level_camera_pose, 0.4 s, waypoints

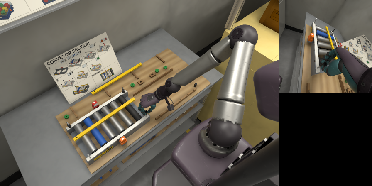R 29 989 536, -6 100 -3, -99 -6 -14, 6, tips 15 36 124, 24 57 125, 6 58 125, -10 43 56, -22 42 51. Base. Camera 1130, -1 83 56, 100 1 0
R507747384494600497401494486006t500500500i500500500m500500500r500500500l500500500 B500500500

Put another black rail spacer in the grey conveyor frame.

R507755384494600497401494486000t500513496i498493497m500495498l501500501
